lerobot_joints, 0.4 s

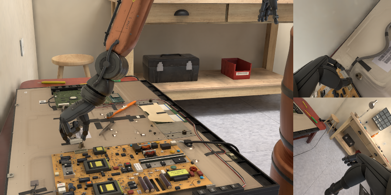R joints -69 53 -44 126 32 -8 4, 428 27 339, 0 0 -100, 100 0 0, 81, tips 13 -10 103, 18 89 104, 3 90 105, -11 90 102. L joints 61 67 -26 77 -2 -12 37, 164 714 66, 5 -5 -100, 7 -100 5, 16, tips 15 -20 104, 13 -59 105, 5 -38 53, -9 -36 47. Torso joints 18. Camera -674 725 443, 93 -22 -31, -23 -97 1
{"right_j1.pos": -68.6, "right_j2.pos": 52.7, "right_j3.pos": -44.2, "right_j4.pos": 125.6, "right_j5.pos": 32.5, "right_j6.pos": -7.8, "right_j7.pos": 3.9, "right_grip.pos": 100, "right_thumb_x.pos": 12.5, "right_thumb_y.pos": -10.3, "right_thumb_z.pos": 103.3, "right_index_x.pos": 17.8, "right_index_y.pos": 89.0, "right_index_z.pos": 104.3, "right_middle_x.pos": 3.3, "right_middle_y.pos": 89.6, "right_middle_z.pos": 105.3, "right_ring_x.pos": -10.6, "right_ring_y.pos": 89.9, "right_ring_z.pos": 102.2, "left_j1.pos": 61.3, "left_j2.pos": 67.2, "left_j3.pos": -26.1, "left_j4.pos": 76.9, "left_j5.pos": -2.1, "left_j6.pos": -12.3, "left_j7.pos": 36.9, "left_grip.pos": 19, "left_thumb_x.pos": 15.0, "left_thumb_y.pos": -20.1, "left_thumb_z.pos": 104.4, "left_index_x.pos": 12.6, "left_index_y.pos": -58.7, "left_index_z.pos": 104.7, "left_middle_x.pos": 5.4, "left_middle_y.pos": -37.9, "left_middle_z.pos": 52.8, "left_ring_x.pos": -8.8, "left_ring_y.pos": -35.7, "left_ring_z.pos": 47.4, "t1.pos": 18.0}

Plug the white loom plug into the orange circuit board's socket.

{"right_j1.pos": -68.6, "right_j2.pos": 52.6, "right_j3.pos": -44.2, "right_j4.pos": 125.6, "right_j5.pos": 32.4, "right_j6.pos": -7.8, "right_j7.pos": 3.9, "right_grip.pos": 100, "right_thumb_x.pos": 12.5, "right_thumb_y.pos": -10.3, "right_thumb_z.pos": 103.3, "right_index_x.pos": 17.8, "right_index_y.pos": 89.0, "right_index_z.pos": 104.3, "right_middle_x.pos": 3.3, "right_middle_y.pos": 89.6, "right_middle_z.pos": 105.3, "right_ring_x.pos": -10.6, "right_ring_y.pos": 89.9, "right_ring_z.pos": 102.2, "left_j1.pos": 63.2, "left_j2.pos": 66.9, "left_j3.pos": -24.5, "left_j4.pos": 80.0, "left_j5.pos": -3.8, "left_j6.pos": -15.3, "left_j7.pos": 36.5, "left_grip.pos": 0, "left_thumb_x.pos": 13.9, "left_thumb_y.pos": -42.1, "left_thumb_z.pos": 96.4, "left_index_x.pos": 16.1, "left_index_y.pos": -38.2, "left_index_z.pos": 98.0, "left_middle_x.pos": 5.4, "left_middle_y.pos": -37.4, "left_middle_z.pos": 53.5, "left_ring_x.pos": -8.7, "left_ring_y.pos": -35.4, "left_ring_z.pos": 48.1, "t1.pos": 18.0}
